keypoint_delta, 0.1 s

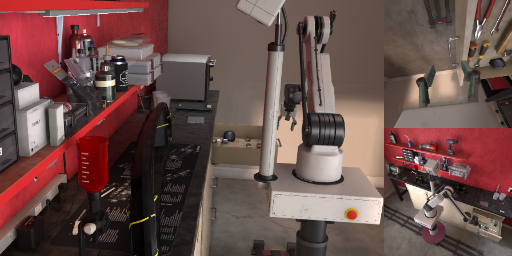R 525 634 2306, 0 90 43, -100 -2 6, 68. Base. Camera 1528, 1 27 96, 100 -3 0

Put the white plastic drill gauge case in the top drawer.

R471447464494500504494500491 B500500500
